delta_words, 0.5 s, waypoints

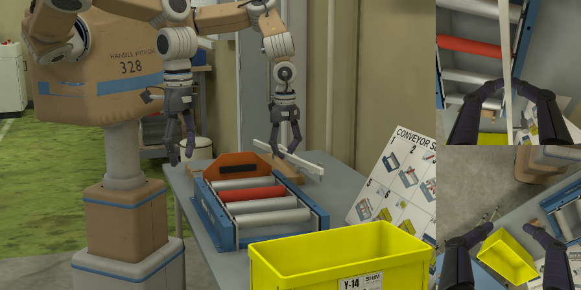R -86 318 1183, 0 100 0, 38 0 92, 50, tips 0 -34 146, 0 33 146. L 181 434 1596, 0 100 1, 90 -1 43, 5, tips 0 10 145, 0 -11 146. Base. Camera 613, -1 24 97, 100 3 0

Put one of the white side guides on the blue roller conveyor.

R right 0 open 1t500500500i500500500 L down 44 near 23 cw 13 close 5t500468480i500543468 B500500500
